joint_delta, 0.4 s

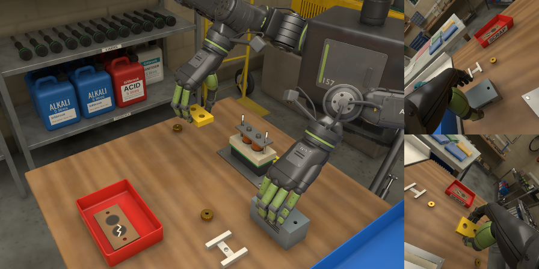R joints 123 44 -102 110 -101 85 -100, 496 -181 965, 1 1 -100, 96 -26 1, 37, tips 15 19 124, 24 71 126, 7 72 125, -11 42 56, -22 42 51. L joints 106 32 -98 103 71 -69 63, 528 66 877, -1 0 -100, -97 23 1, 78, tips 15 0 124, 21 -93 126, 4 -94 125, -12 -94 121, -28 -95 107. Torso joints 247. Base. Camera 1013 278 1416, -61 -52 -60, -65 76 0

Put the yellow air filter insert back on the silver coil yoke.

R540426542593568560651485t501514497i499493499m499493498r500500500l501500501 L500499500500499500502501t500501500i500500500r500499500l500500500 B500500500
